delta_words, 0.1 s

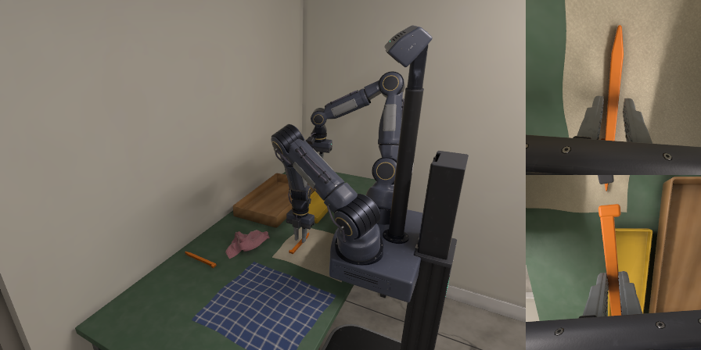R 228 633 1533, 0 100 0, -90 0 43, 13. L 130 890 1335, 0 100 0, 84 0 -54, 24. Base. Camera 922, -1 40 92, 100 4 0

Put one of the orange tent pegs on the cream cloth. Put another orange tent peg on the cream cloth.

R right 0 tipaway 0 close 13 L left 2 up 15 near 2 B500500500
